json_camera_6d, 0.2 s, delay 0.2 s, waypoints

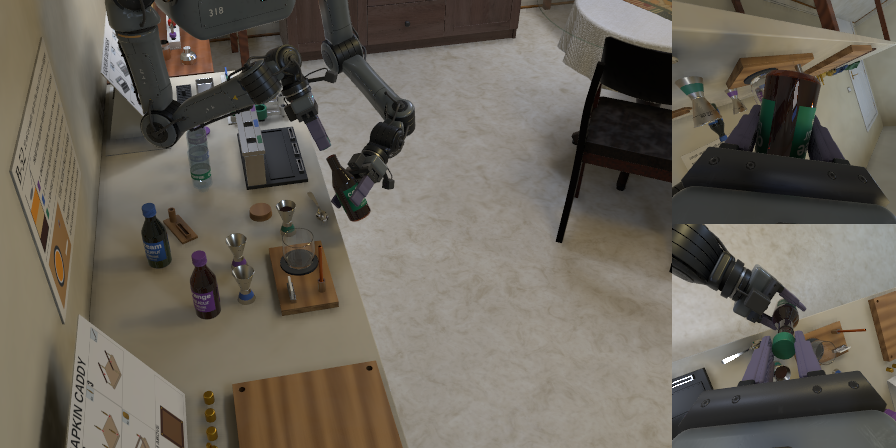R -30 -194 1850, 44 85 29, 2 31 -95, 31. L 26 -57 1881, -49 76 -42, 61 -5 -79, 62. Base. Camera 1251, -3 -78 -62
{"right": {"position": [-0.030, -0.194, 1.850], "rotation": [0.898, -0.423, -0.122, 0.019, 0.314, -0.949], "gripper": 0.031}, "left": {"position": [0.026, -0.057, 1.881], "rotation": [0.625, 0.644, 0.441, 0.610, -0.050, -0.791], "gripper": 0.062}, "base": [0.000, 0.000, 0.000]}

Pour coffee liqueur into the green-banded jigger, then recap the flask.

{"right": {"position": [-0.029, -0.194, 1.846], "rotation": [0.898, -0.424, -0.117, 0.023, 0.311, -0.950], "gripper": 0.020}, "left": {"position": [0.026, -0.059, 1.879], "rotation": [0.625, 0.645, 0.441, 0.610, -0.050, -0.791], "gripper": 0.041}, "base": [0.000, 0.000, 0.000]}
